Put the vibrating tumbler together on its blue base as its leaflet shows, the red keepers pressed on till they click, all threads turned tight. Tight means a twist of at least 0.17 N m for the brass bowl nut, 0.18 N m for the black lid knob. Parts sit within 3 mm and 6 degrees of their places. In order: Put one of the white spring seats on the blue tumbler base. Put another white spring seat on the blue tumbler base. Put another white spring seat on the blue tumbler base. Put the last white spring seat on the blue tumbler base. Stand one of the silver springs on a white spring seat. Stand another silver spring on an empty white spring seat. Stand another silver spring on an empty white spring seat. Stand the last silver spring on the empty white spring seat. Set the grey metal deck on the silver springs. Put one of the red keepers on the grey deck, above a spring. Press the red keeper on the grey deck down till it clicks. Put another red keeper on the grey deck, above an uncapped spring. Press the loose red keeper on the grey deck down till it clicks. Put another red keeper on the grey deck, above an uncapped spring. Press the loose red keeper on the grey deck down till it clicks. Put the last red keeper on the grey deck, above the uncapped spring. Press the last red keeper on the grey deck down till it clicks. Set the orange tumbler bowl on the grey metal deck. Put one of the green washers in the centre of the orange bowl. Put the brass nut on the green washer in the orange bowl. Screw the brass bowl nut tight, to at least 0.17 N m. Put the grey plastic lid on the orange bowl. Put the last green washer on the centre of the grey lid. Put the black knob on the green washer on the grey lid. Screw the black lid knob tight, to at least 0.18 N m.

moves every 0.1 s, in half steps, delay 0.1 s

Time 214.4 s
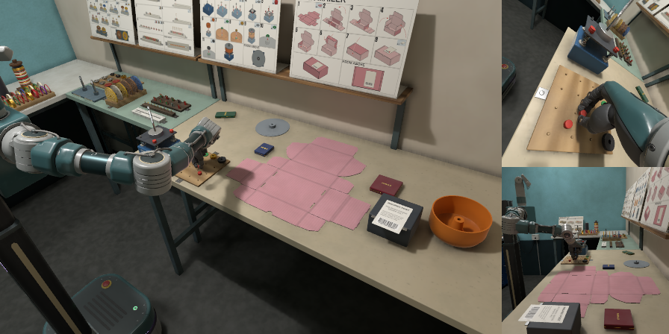C537 R432703528500600500439501579008t515535624i524555626m506559625r490540561l479540555e423639436

R489472508t501509498r500501497l500500498e503488507
R484464514i499495498l500500498e503486507
R474452523500498500500t501510497r500501497l500501498
R467440530r500501498
R462428537500496500500l500501499
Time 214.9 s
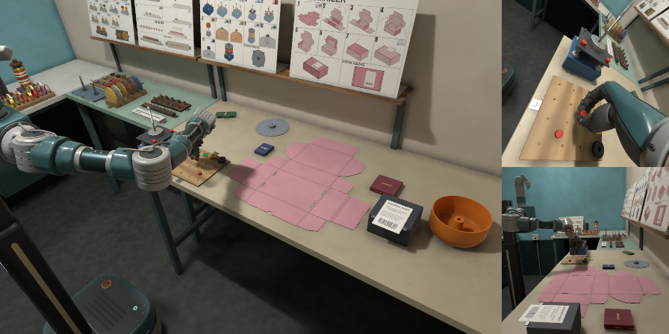C537 R428692533500600500438501579007t515535624i524555626m506559625r490541557l478540552e424635438

R458420540500494500500m500495498r500501499l500501499
R453420546500492500500t501510497r500501499
R445428555500492500500i499495498l500501499
R436448563500492500500t501511497r500501499e505482559
R429470570500492500500m500494497e503484573
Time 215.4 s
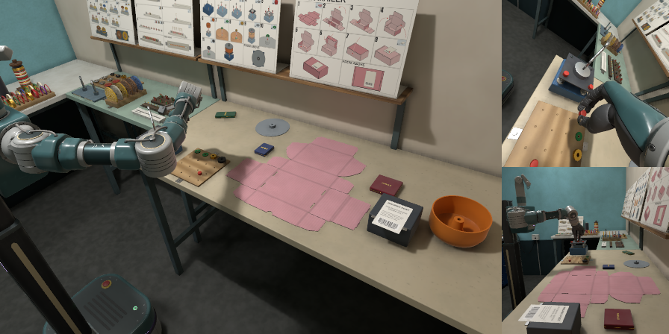C537 R415674546500600500433500575007t515535624i524555625m506559625r490543556l478542551e425631450

R426486574500492500500
R426496576500492500500
R426504574500492500500
R427508572500494500500
R432510567502496500500e485498573
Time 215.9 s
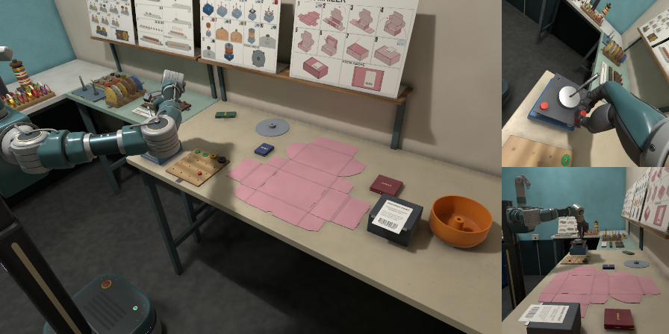C537 R397674566500600499428501570007t515535625i524555625m507559625r490543556l478542551e423630471

R441508558502496500500e483498562
R453506546
R463506535
R475508521
R489500508
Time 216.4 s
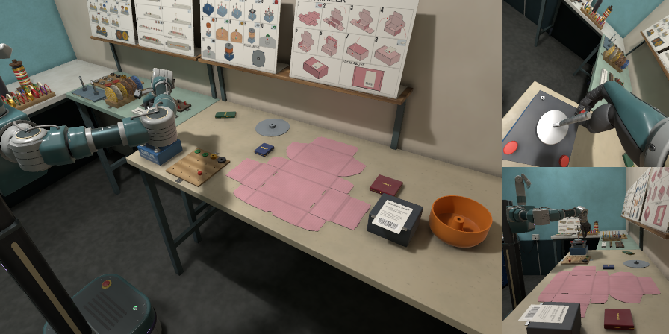C537 R386676577500600499427500568007t515535625i524555625m507559625r490543556l478542551e420631483

R496500501
hold
hold
R496506499
R496512499
R496516497
